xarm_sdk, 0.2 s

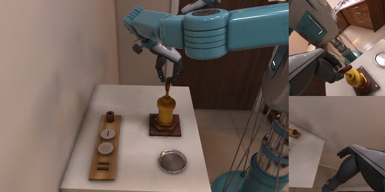R 468 -68 290, 0 0 -100, 100 0 0, 96, tips 15 -13 123, 21 106 124, 4 106 125. L 446 201 217, 0 -1 -100, 88 47 0, 15, tips 15 -31 124, 25 -61 126, 7 -60 126. Base. Camera 208 888 657, 35 -74 -58, -90 -44 1
right.set_servo_cartesian([468.0, -67.8, 289.6, -180.0, 0.0, 90.0])
right.set_gripper_position(850)
right.move_thumb(14.9, -12.5, 122.8)
right.move_index(21.2, 105.6, 124.3)
right.move_middle(4.0, 106.3, 125.3)
left.set_servo_cartesian([445.6, 200.9, 217.1, -179.8, 0.8, 118.2])
left.set_gripper_position(131)
left.move_thumb(15.5, -31.1, 124.5)
left.move_index(24.9, -61.2, 126.4)
left.move_middle(6.9, -60.4, 125.6)
base.move(0.0, 0.0, 0.0)

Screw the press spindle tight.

right.set_servo_cartesian([467.7, -67.0, 289.7, -180.0, 0.0, 90.0])
right.move_thumb(15.0, -12.0, 123.1)
left.set_servo_cartesian([444.6, 201.2, 222.5, -179.8, 0.8, 146.5])
left.set_gripper_position(257)
left.move_thumb(15.5, -24.5, 124.5)
left.move_index(23.9, -69.3, 125.4)
left.move_middle(6.9, -68.2, 125.6)
base.move(-0.1, 0.2, 0.0)
